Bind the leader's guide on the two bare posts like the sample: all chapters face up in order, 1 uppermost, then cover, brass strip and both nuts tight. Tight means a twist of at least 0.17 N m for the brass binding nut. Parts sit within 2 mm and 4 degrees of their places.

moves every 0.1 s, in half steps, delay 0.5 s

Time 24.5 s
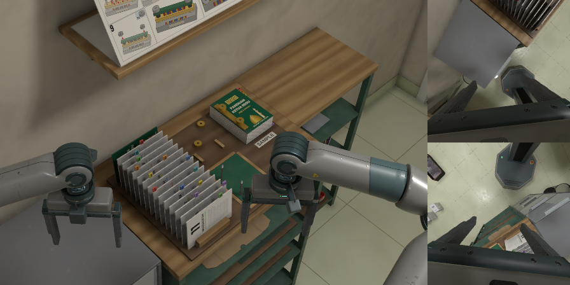C548 R548806458500600500400500502128e628751432 L442809449500600500600500498128e365762420

R501498498 L501498498
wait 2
B501499501
L501498496 B501498502
L501498496500502500500 B502497503
B502497504
B502497504
L500498497500502500500 B502496505
B503495505
L500498497500504500500 B504495506
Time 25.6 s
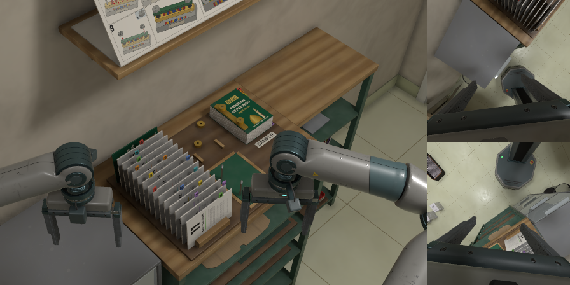C548 R548806459500600500400500502128e628751432 L442809449500600500600500498128e365762420

B504495506
L501500498500504500500 B504494507
L501498496500504500500 B504493508
R501498496 L502498494502504501500 B504493509
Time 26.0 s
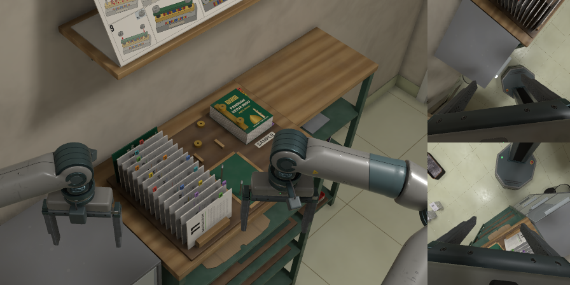C548 R548806460500600500400500501128e628751434 L442809449500600500600500498128e366762419

L501498496502504501500 B505493509
L499498494500504500500 B505492510
L498498496500506500500 B506491510
L500498497500506500500 B506491511
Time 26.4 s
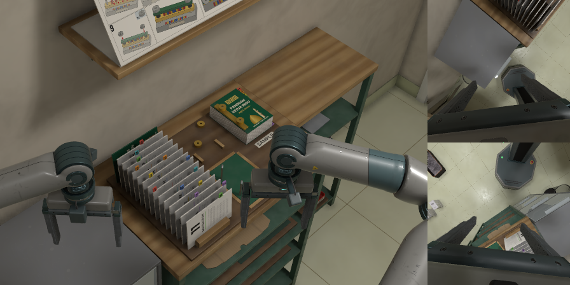C548 R548806463500600500400500499128e628751438 L442809449500600500600500498128e366762418

L501498496500506500500 B506491511
L501498496500506500500 B506490512
L499498494500506500500 B507489512
L499498494500506500500 B507489513
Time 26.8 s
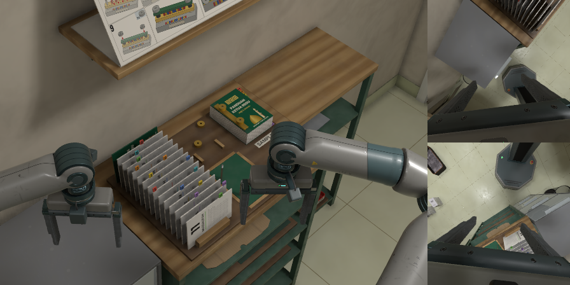C548 R547806466500600500400500496128e629750444 L442809449500600500600500499128e367762416

L501498496500506500500 B507489513
L499498494500506500500 B507489514
L499498494500506500500 B508488514
L499498494500508500500 B508488515
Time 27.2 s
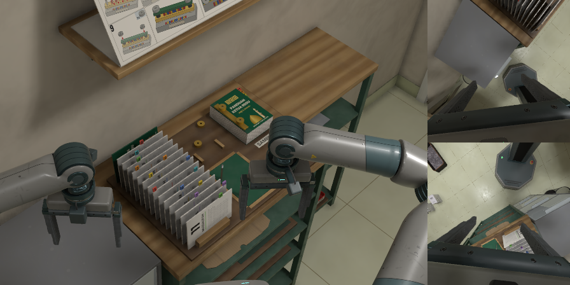C548 R547806469500600500400500493128e629751450 L442809449500600500600500498128e368762414

L501498496500508500500 B509487515
L501498496500508500500 B509487516
L499498494500508500500 B509487516
L499498494500508500500 B508487516
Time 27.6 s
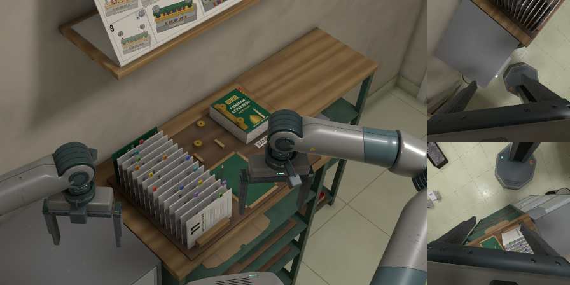C548 R546806474500600500401500489128e629750458 L442809449500600500600500499128e370763411

L499498494502508501500 B509486516
L499498494502508501500 B509486517
L501498496500508500500 B509486517
L500500497500508500500 B509486517
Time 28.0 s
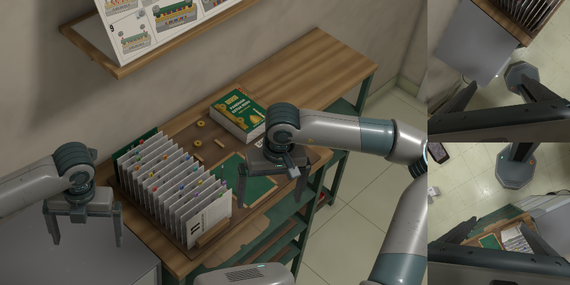C548 R546806479500600500401500484128e629750467 L442809449500600500600500499128e372763408

L499498494500508500500 B510485517
L499498494500508500500 B510485518
L499498494500508500500 B510485518
L499498494500510500500 B510485518
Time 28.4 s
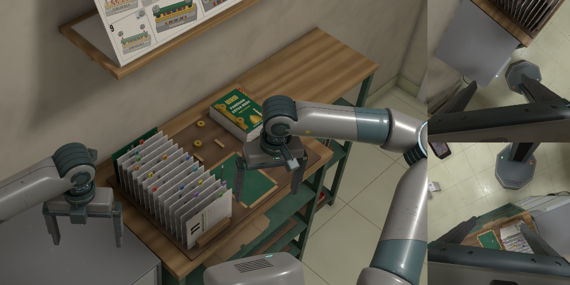C548 R544806485500600500402500479128e628750476 L442809449500600500600500499128e374763405

L499498494500510500500 B510485518
L499498494500510500500 B510485518
L499498494500508500500 B510485518
L499498494500508500500 B510485518
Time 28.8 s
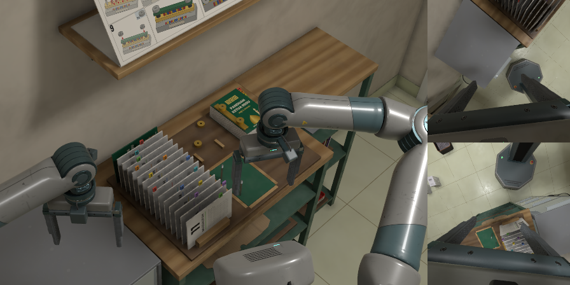C548 R543806490500600500403500475128e627750486 L443809449500600500600500499128e376764401

L499498494500508500500 B510485519
L499498494500508500500 B510484519
L499498494500510500500 B510484518
L501498496500510500500 B510485518
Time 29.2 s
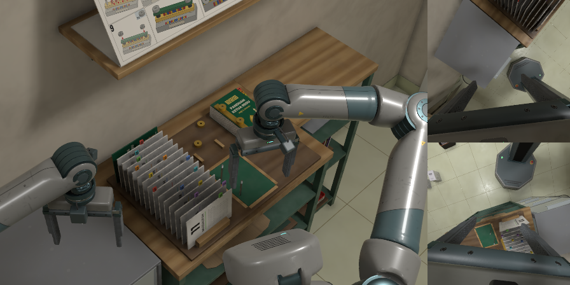C548 R541806497500600500405500469128e625751496 L443809449500600500600500499128e379764398

L501498496500510500500 B510485518
L499500494500508500500 B510485518
L499500494500508500500 B510485518
L499498494500508500500 B510485518
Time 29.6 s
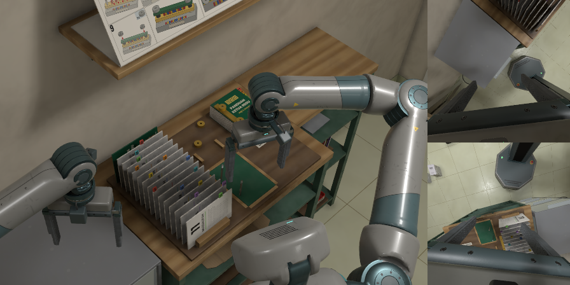C548 R539806502500600500406500465128e623750507 L442809449500600500600500499128e382764394

L499498494500508500500 B509485518
L499498494500508500500 B509486517
L501498496500508500500 B509486517
L499498494502510501500 B510486517
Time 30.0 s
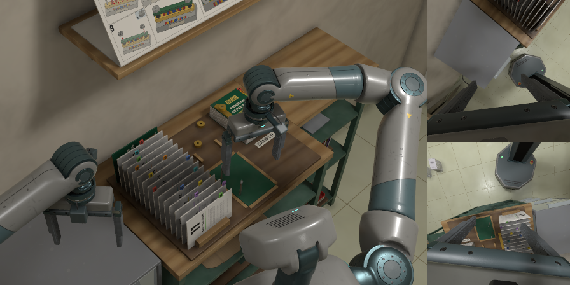C548 R536806508500600500409500459128e620750517 L443809449500600500600500499128e385765391

L500498497500508500500 B509486517
L501498496500508500500 B509486516
L501498496500508500500 B509486516
L502498494500508500500 B509487516
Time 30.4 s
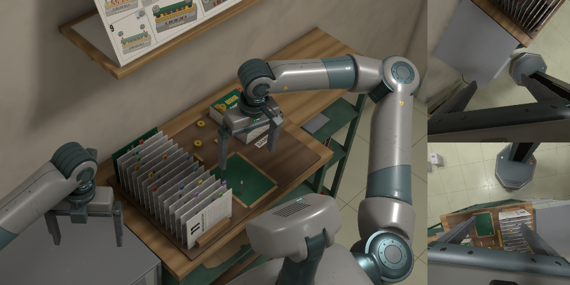C548 R533806513500600500411500455128e616751527 L443809449500600500600500499128e388765388

L501498496500508500500 B508488515
L499498494500508500500 B508488515
L499498494500508500500 B508488515
B508488514
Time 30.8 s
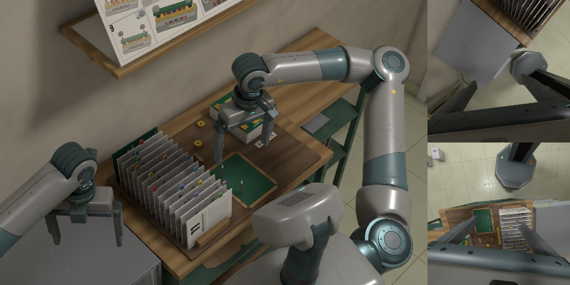C548 R531806518500600499413500451128e613751536 L443809449501600500600499499128e392766386

L501498498500506500500 B507488513
L500498497502506501500 B507489513
L501498496502508501500 B507489513
B507490512
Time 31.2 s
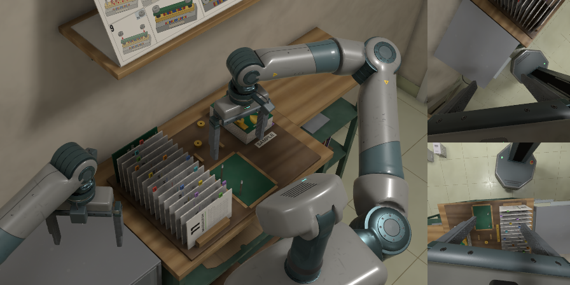C548 R527806523500600500415500447128e609751544 L443809449501600500600499499128e395766384

L501498496500506500500 B506490512
L500498497499506502500 B506491511
L501498496 B506491511
L502498497500504500500 B506491510
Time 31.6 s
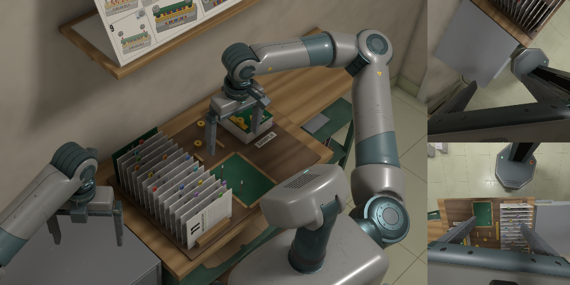C548 R525806526500600499418500443128e605750551 L443809449500600500600500499128e398766382

L502500497500504500500 B505492510
L502498497500506500500 B505493509
L501498496 B505493508
L500498497500504500500 B504493508
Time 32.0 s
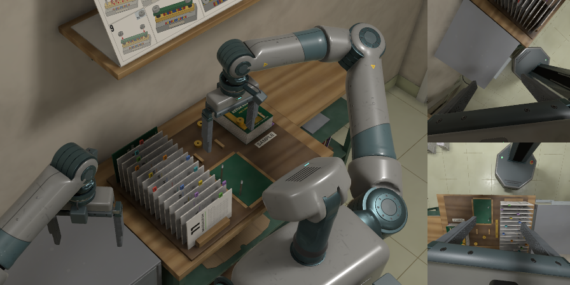C548 R522806529500600500420500441128e602751557 L443809449500600500600500499128e400767380

L501498498 B503494507
L501498498500504500500 B503495506
B503495506
B503495506
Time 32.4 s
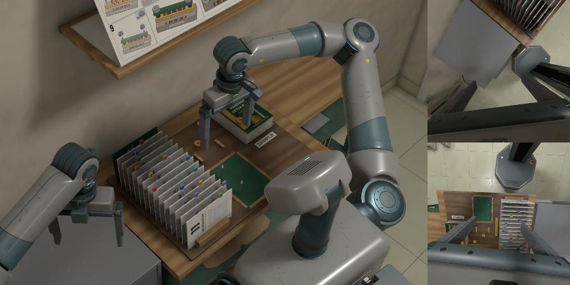C548 R520806532500600499421500438128e599751562 L443809449500600500600500499128e403767379

L501498498500502500500 B503496505
B503497503
L502498497500502500500 B502498503
B501498503
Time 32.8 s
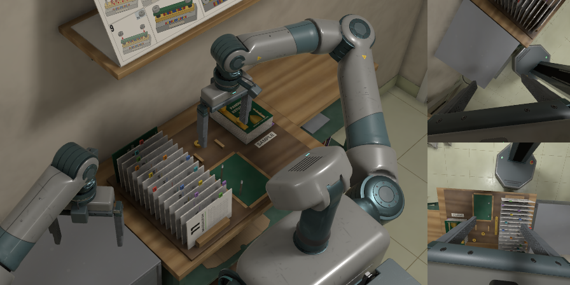C548 R519806534500600500423500437128e597750565 L443809449500600500600500499128e404767378

hold
B500499501
hold
hold
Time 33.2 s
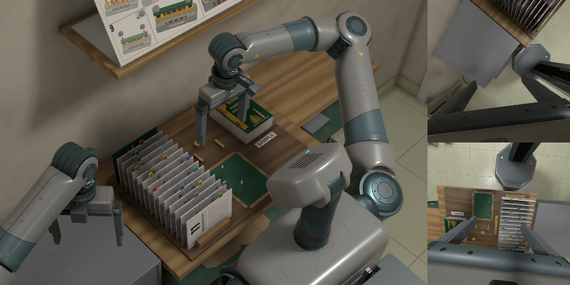C548 R518806535500600499423500436128e595750568 L443809450500600500600500499128e405767378

hold
R512512487486518502477 L530480520505502494500
R524526475473534502460 L558462539511504486500
R533540473460548503474 L581446556516506482500
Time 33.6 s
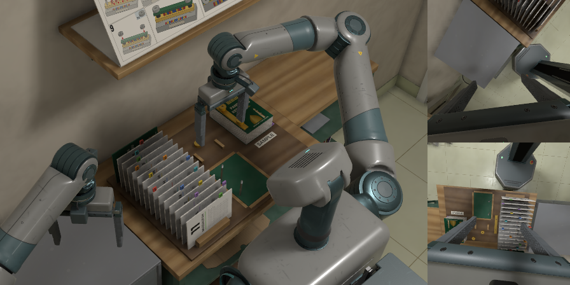C548 R517806535500600500424500435128e595750568 L443809449500600500600500499128e406767377

R537546478458552503471 L588440562517508480500
R536550485456554502500 L587440564517508480500
R536552489456554502477e590566508 L586440562517508478500
R533556493456554502500 L587440561517506478500
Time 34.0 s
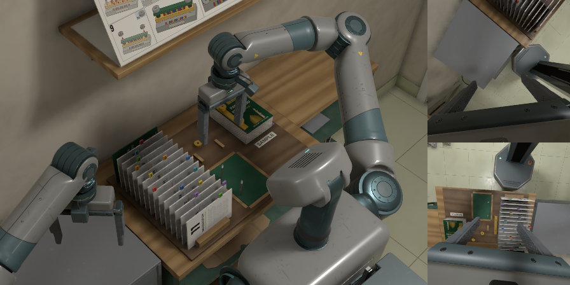C548 R518807534500600496421497439093e595751569 L445808450502600501600498499128e406767378

R530558497457554500477 L587440561517506478500e508476556
R527560501457552500500 L587440561519506479500e509476554
R525562504457552500500 L585440560519508479500e511478556
R522562504457552500500 L585440560519508479500
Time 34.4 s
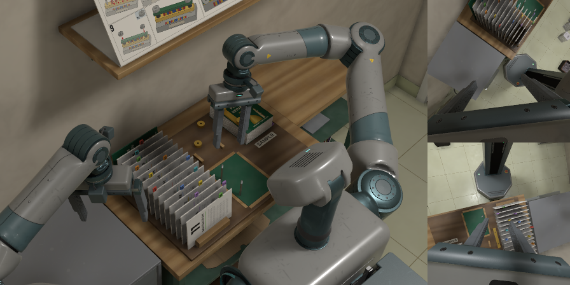C548 R524815531494596473407485468045e607761572 L459798461513599511599487494128e406763387

R518560503456552499500 L581442556517508480500
R510558503456552499500 L558460539511504486500
R507556500456552499500 L531478519506502492500
R500554497456552499500
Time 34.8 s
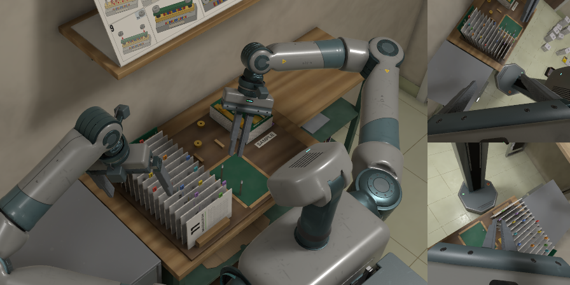C548 R528825531482587453402481503013e623772572 L473788472526595519596476488128e407758396

R493550492456552499500
R485544486456550499500
R478540483457548500500
R477532480470534500500
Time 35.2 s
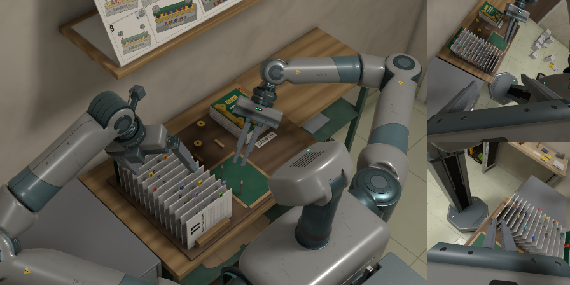C548 R531835532466573440408487536013e637783569 L485780481536590526593468482128e409755406

R479522479
R485510484494506501500
R491504488
hold
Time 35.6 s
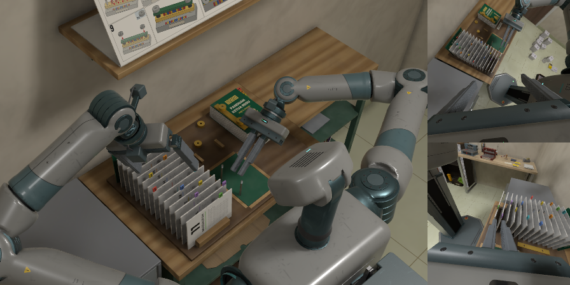C548 R530844531448557436423501564013e647791564 L485779481536589526593467482128e409755406

hold
hold
hold
L500498497
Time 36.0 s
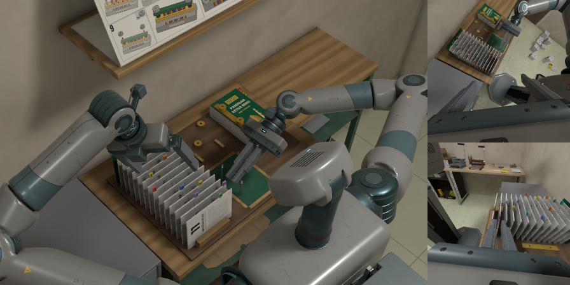C548 R526848528441550437431508572013e649795563 L485780481536589526593467482128e409755406

R499496494 L499498494
hold
hold
L501498496
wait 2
R481514478e476500512
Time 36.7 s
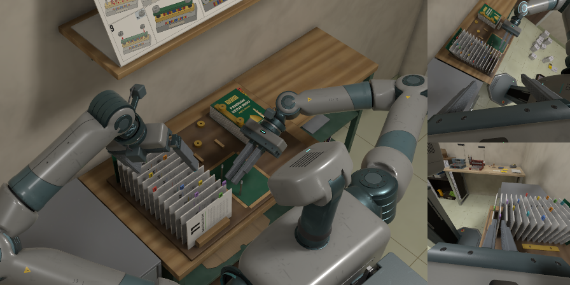C548 R526848528440550437431508572013e649795563 L485779481536589526593467482128e409755406

R463530462503500500500
R455536453
R460530460
R476518472
R489508484502502501487
hold
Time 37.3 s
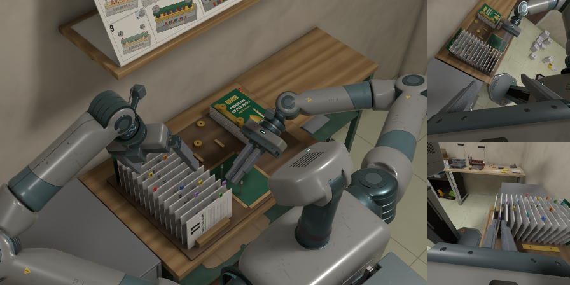C548 R526848527440550437431508572013e648795563 L485779481536589526593467482128e409755406

hold
R501498498500500500500
hold
R502496497502500501500
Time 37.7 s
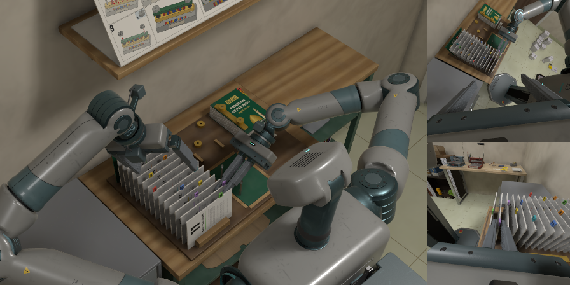C548 R519854521441550437430507572013e641797567 L485779481536589526593467482128e409755406

R505490494505500504500
R504470495
R502444497502500504500
R497406500493500510500
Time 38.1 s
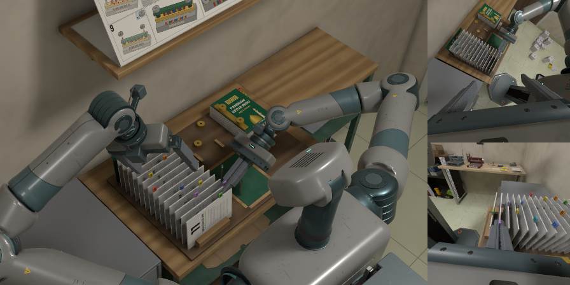C548 R518854520440550438431507572003e641797567 L485779481536589526593467482128e409755406

R495378504484500518500
R495358506475500526500
R499354512470504530500e535502484
R499376522460514523500e536506482
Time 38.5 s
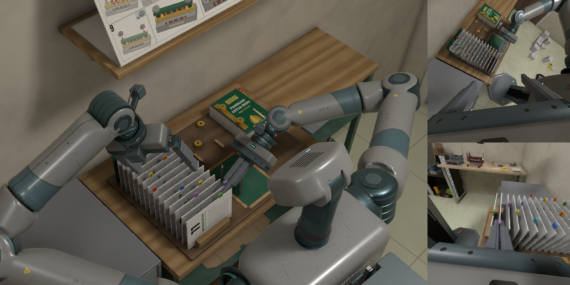C548 R519853520439551439431505572003e642797566 L485779481536589526593467482128e409755406

R500408530452524511500e540506480
R505444536446532502500
R514468541444536498500
R526488542445536496500
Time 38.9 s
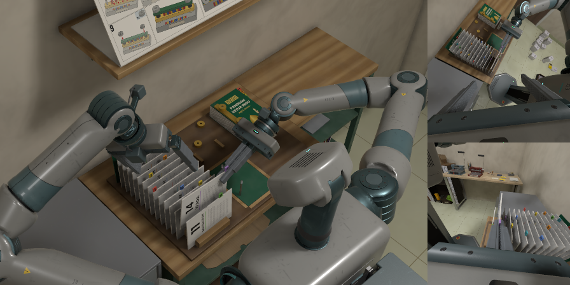C548 R518835520436542436431504572003e646794565 L485779481536589526593467482128e409755406

R534504541444536495500
R543518543444536495500
R550530540444536495500
R555540539445536496500
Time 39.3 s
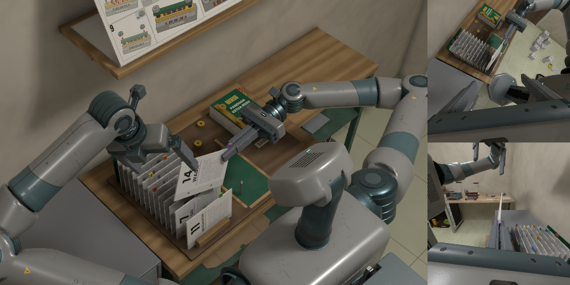C548 R518818525426520436438517577003e653795561 L485779481536589526593467482128e409755406

R559548537445536496500
R562556537444536495500
R563562536444536495500
R563568533445536493500
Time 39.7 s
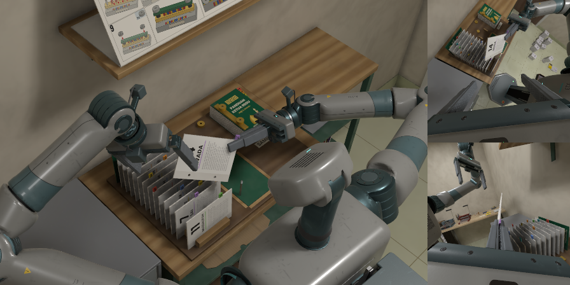C548 R523818533414503450456544578003e663797554 L485779481536589526593467482128e409755406

R561570532446536495500 L500498497
R557574528445534493500
R553572525444534495500
R547572521444536495500
